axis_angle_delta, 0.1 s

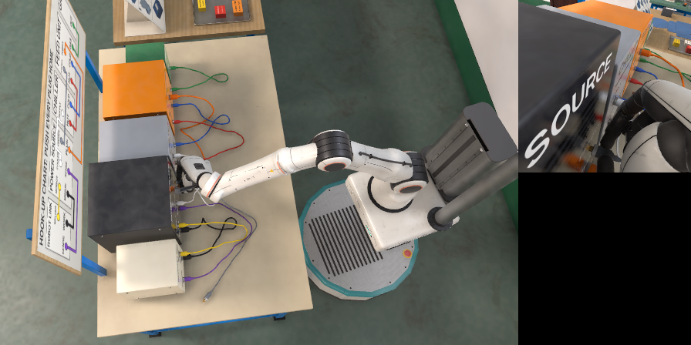R 779 -308 107, 42 -5 -91, -12 -99 0, 0, tips 22 52 154, 26 81 157, 9 64 89, -14 61 79, -31 59 72. Base. Camera 733 342 1683, -15 -35 -93, -94 33 3

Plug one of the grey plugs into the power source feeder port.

position: 1.0 0.2 0.3; rotation: -0.06 -0.55 0.84 0.6; thumb: 0.5 1.8 -1.0; index: 0.3 -2.0 -1.2; middle: 0.0 0.0 0.0; ring: 0.0 0.0 0.0; little: 0.1 0.0 0.0
base: 0.0 0.0 0.0
